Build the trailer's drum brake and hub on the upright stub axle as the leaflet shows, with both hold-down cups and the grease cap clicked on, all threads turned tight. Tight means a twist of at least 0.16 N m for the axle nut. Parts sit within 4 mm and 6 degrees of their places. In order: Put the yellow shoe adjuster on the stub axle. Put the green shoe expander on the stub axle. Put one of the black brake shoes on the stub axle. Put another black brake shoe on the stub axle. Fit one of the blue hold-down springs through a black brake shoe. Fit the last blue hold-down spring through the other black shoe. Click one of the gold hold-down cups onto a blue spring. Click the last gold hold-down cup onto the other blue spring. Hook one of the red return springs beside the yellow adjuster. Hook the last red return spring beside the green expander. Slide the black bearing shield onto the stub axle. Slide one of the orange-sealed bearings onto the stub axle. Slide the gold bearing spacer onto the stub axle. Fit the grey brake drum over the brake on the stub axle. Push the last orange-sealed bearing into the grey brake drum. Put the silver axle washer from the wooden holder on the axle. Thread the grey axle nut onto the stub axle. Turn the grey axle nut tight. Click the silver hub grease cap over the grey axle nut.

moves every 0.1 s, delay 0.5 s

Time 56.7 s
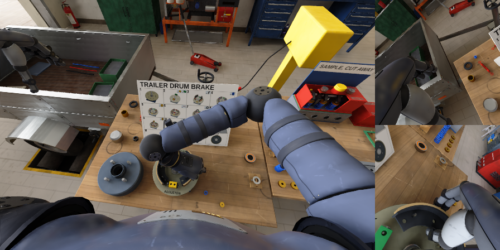C557 R506636292500600500599500486027t515526624i524567625m506567625r490542556l478542551e552570314 L404562337500600500492500400096t515512623i521394624m504394625r487393622l472396602e366559258 E504556

R501503500500501500500e504512497
R501505500e502512496
R500506500e502512496
R500506500e502510497
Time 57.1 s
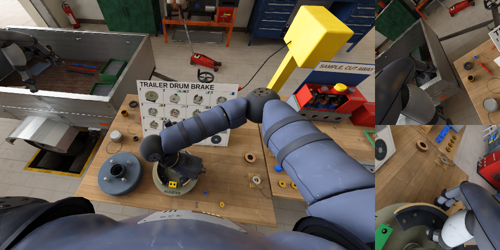C557 R506636292500600500599500487027t515526624i524567625m506567625r490542556l478542551e552571314 L404562337500600500492500400096t515512623i521394624m504394625r487393622l472396602e366559258 E504556

R500506500
R500506500
R500506500
R501506500e501508497
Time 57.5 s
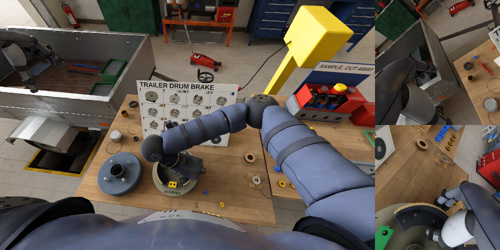C557 R506638292500600500599500486027t515526624i524567625m506567625r490542556l478542551e553576313 L404562337500600500492500400096t515512623i521394624m504394625r487393622l472396602e366559258 E504556

R501507499
R500507500
R500504500
hold
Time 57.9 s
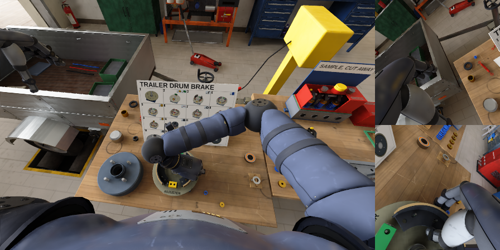C557 R506641292500600500599500486027t515526624i524567625m506567625r490542556l478542551e554579312 L404562337500600500492500400096t515512623i521394624m504394625r487393622l472396602e366559258 E504556

hold
hold
Lm500501500
Li498500500m500515500r500508501l500501501
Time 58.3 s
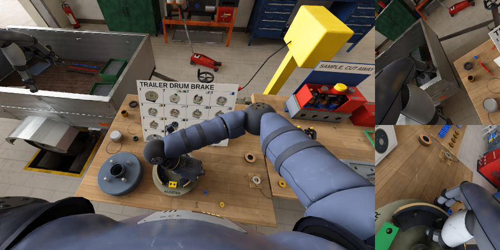C557 R506644292500600500599500486027t515526624i524567625m506567625r490542556l478542551e554581311 L404562337500600500492500400096t515512623i521394624m504394625r487393622l472396602e366559258 E504556

Li496500500m500547485r500538496l502520507
Li495500500m501556465r502563471l505552499
Li496500500m502544453r502555450l507563472
Lm502519463r502529450l505544452
Lr501507474l502515459
Lm501501493r501501494l500500480
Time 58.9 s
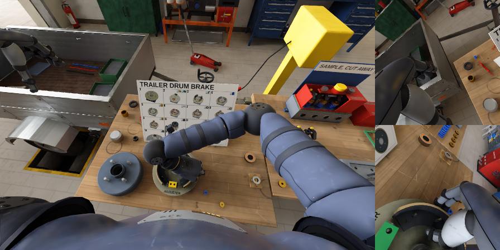C557 R506644292500600500599500486027t515526624i524567625m506567625r490542556l478542551e554581311 L404562337500600500492500400096t515512623i520394624m504402625r487398622l472397603e366559258 E504556

Lr501500498
Rt501510498i499494499m500495498 L502499499500503500500t500492501i500513501r500499496l501500498
Rt500499500i500499500m500499500 L504498499500508501500t500488501i500517501
Rt500499500i500502500m500502500 L512502497500514501500t500487501i500515501
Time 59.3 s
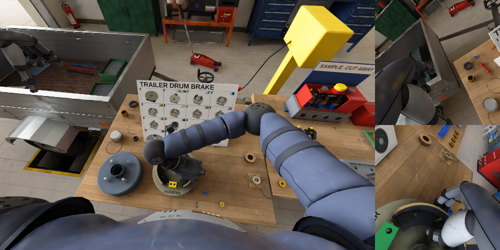C557 R506644292500600500599500486027t515526624i524567625m506567625r490542556l478542551e554581311 L404562337500600500492500400072t515512623i516395624m506456578r489460572l479463571e366559258 E504556

Rt500498500i500503500m500503500 L525509493500521501500t500487500i500513500
R500498500t500498500i500504500m500504500 L537516491501526502500t500487500i500514500
R500493500 L543521489501526502500t500487500i500512500
R500485500t500498500e500489504 L546524488501524501500t500488500i500512500e502506503
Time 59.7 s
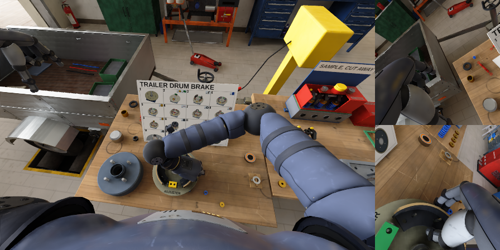C557 R506644292500600500599500486027t515525624i524567626m506567625r490542556l478542551e554581311 L405562337500600500489500401064t515508624i515402625m507456574r490460567l479461560e366559258 E504556

R500476500500502500500t500498500e500481507 L546525488501523501500t500489500i500511500e502504505
R504476499500509500500t500499500r500499502l500499502e506483506 L545525487501522501500t500490500i500504500e504510512
R511483499500519500500r500499504l501497503e516485506 L545525487501521500500t500491500i500505500e509521519
R520490499499527500500t501500500l501498505e526477507 L546525488501521500500t500496499i500506499
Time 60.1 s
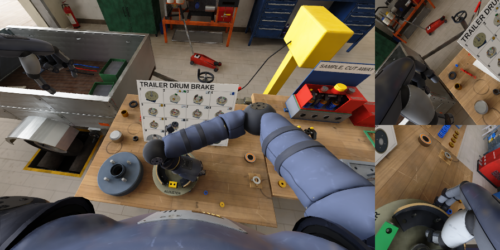C557 R506643292500600500599500486033t514523624i524571626m506571625r490542556l478542551e554581311 L417566334497600501457500410038t515492624i515421625m507456574r490460566l479461560e366562259 E504556

R529493499499530500500r500499506e535468507 L546524487501521500500t502477493i504527491m500500498r500500497l500500498
R535495498500531500500l500500502e543473502 L546524485501522501500t500498500i500501500m499500500r500500499l500500499
R539496497500531500500r500500504l500500502e554484495 L545524484501522501500t501480494i502516494m500500499r500500498l500500499
R541497496500531500500r500500502 L544524483502521500500t499509503i497485504m500500501r500500501l500500501
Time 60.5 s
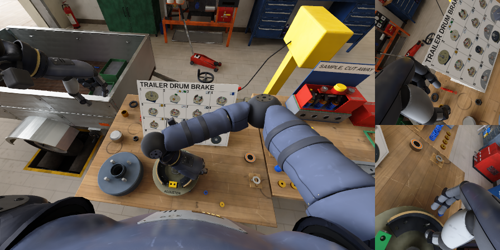C556 R508634292500600500597500476036t514521624i524572626m506572625r490541557l478541552e555576313 L437578328496600504429500430020t515479624i515431625m507456574r490460566l479461560e368565262 E504556

R542498497500531500500r500500502l500500502 L543524481502521500500m500500501
R541499497499531501500r500500502 L542524479501521500500i498486504
R540499497499531501500l500500502 L540525478501521500500
R539498498500530500500 L539526477501521500500
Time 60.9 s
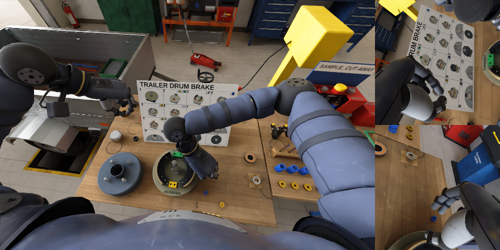C557 R520631291500600500577500436036t515521624i524572626m506572625r490540563l479539556e570564315 L456589322496600507410500457001t516466622i517444623m506456573r490460565l479461558e375577273 E504556

R538498498500530499500l501500501 L538526475501520499500
R538498498500531499500 L536526473502519499500
R538499497500531500500 L535527471502518500500
R539499498500530500500 L534527470501518500500
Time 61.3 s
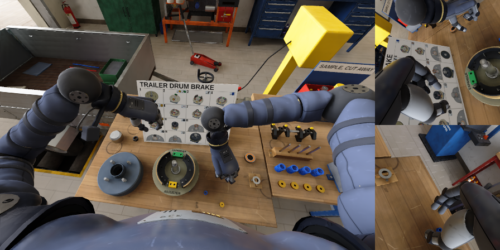C557 R538631289499600500539500408036t515521624i524572626m506572625r490540566l478539558e597563307 L475600313499600510401500488012t515472624i515434625m506456574r490460566l478461559e386589283 E504556

R540498498500530500500 L533528470501518499500
R540498498500530500500 L531529471501518499500
R540499498500530500500 L530530471501517499500
R541499499500531500500 L528532470501518499500
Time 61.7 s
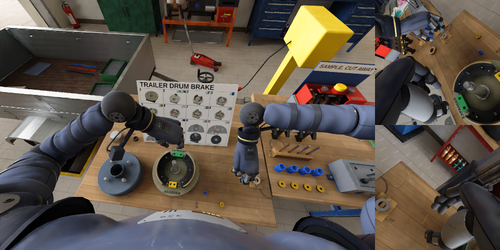C557 R555630288500600501492501400036t515521624i524572626m506572625r490540566l479539559e620561289 L492612302502599512402500518014t515473624i515433625m506456574r490460566l478461559e398600288 E504556

R541498499500531500500 L527533471501519499500
R540499498499530500500 L525535473501519499500
R538500498499530500500 L521537477501519499500e519513492
R533500499500530499500 L514534483501517498500
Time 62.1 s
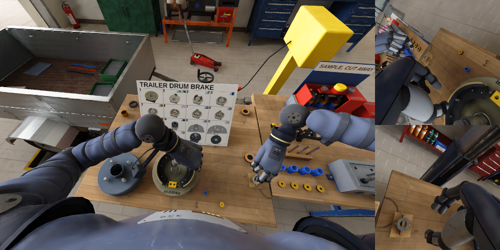C557 R573629288500600501448500414036t515521624i524572626m506572625r490540566l479539559e636558264 L506624289506599512410500544014t515473624i515433625m506456574r490460566l478461559e411609289 E504556

R527500499500528499500 L507526491501513498500
R518501499500524500500 L502516497500508499500
R509502500500517500500 L500506499500503500500
R503501500500510500500 L500501500
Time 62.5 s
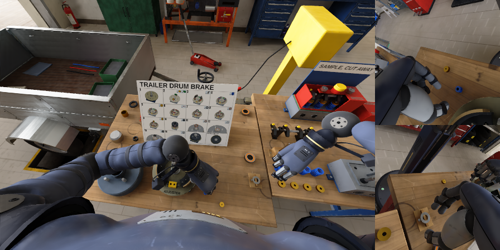C556 R591629287499600500415499447036t515521624i524572626m506572625r490540566l479539559e641554240 L518640276510599512427499568014t515473624i515433625m506456574r490460566l478461559e422616288 E504556

hold
hold
hold
hold
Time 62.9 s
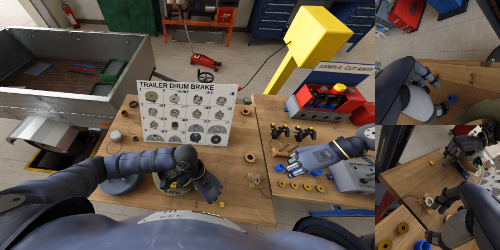C556 R601629286500600500401499484036t515521624i524572626m506572625r490540566l479539559e641551225 L521650273514598511439500580014t515473624i515433625m506456574r490460566l478461559e426618286 E504556

hold
R499500500
hold
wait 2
L499505502
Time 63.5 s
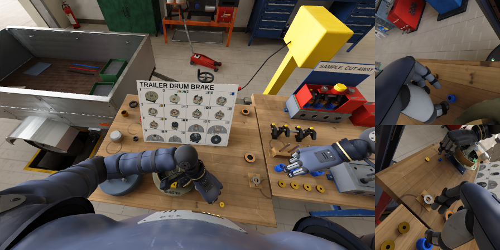C557 R601629286500600500401500490036t515521624i524572626m506572625r490540566l479539559e640550222 L521650273514598511439500579014t515473624i515433625m506456574r490460566l478461559e426618286 E504556

L499511503
L499514501
L500514500t500496500i500504500
L500511500t500495500i500505500
L500508500i500505500
Lt500496500i500505500
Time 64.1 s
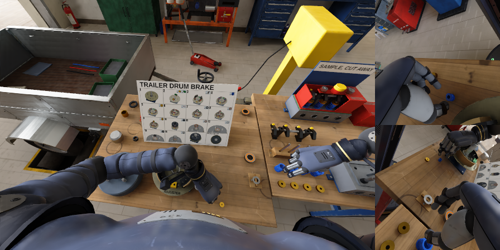C557 R601629286500600500401500490036t515521624i524572626m506572625r490540566l479539559e640550223 L521651273514598511439500579014t515473624i515433625m506456574r490460566l478461559e426618286 E504556

Lt500497500i501505500
Lt500497500i501505500
L499502501t500496500i501506500
Lt500498499i501505498
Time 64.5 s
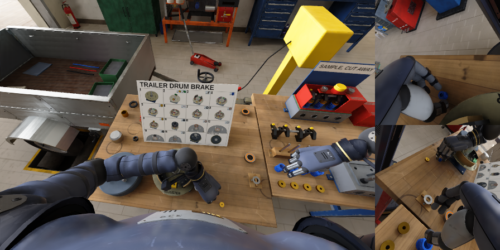C557 R601629286500600500401500490036t515521624i524572626m506572625r490540566l479539559e640550222 L521657273514598511439500579008t515470624i515437625m506456574r490460566l478461559e425619284 E504556

Lt500494498i501508497m500500497r500500498l501500498
Lt500493498r500500497
Lt501492498i501508498m500500497l501500497
L499501501m500500497r500500497
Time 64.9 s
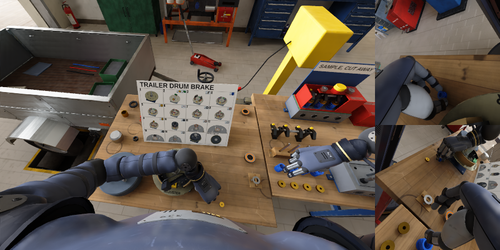C556 R601629286500600500401500490036t515521624i524572626m506572625r490540566l479539559e640550223 L521657273514598511439500579004t515467624i516440626m506456574r490460566l478461559e425619284 E504556

L499497501m500500497r500500497l500500498
L499492501500501500500m500500497l500500498
L498484502500505500500t500493498i501506498m500500497r500500497l500499498
L497478505500510500500t500495499i501504499m500500497r500499498
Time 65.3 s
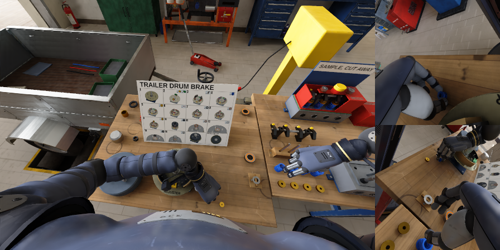C556 R601629286500600500401500490036t515521624i524572626m506572625r490540566l479539559e640550223 L521657273514598511439500579003t515467624i516441625m506456572r490460564l479461558e425619284 E504556

L493470512500517500500m500500499
L487464519500523501500r500498500
L482464524499527501500r500499501
L479468527499529500500i500506498
